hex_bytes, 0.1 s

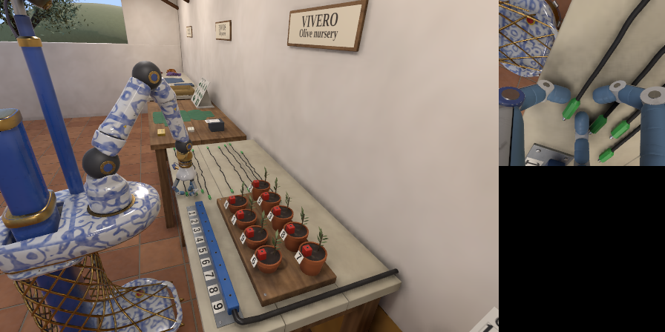R -275 681 1048, 0 100 -1, 94 1 35, 30, tips 0 -23 132, 20 11 132, -20 11 132. Base. Camera 680, 1 45 89, 100 -3 0

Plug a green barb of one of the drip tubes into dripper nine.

800800800800800800D948008217FD7E47F37FD81B7F27FE800800800
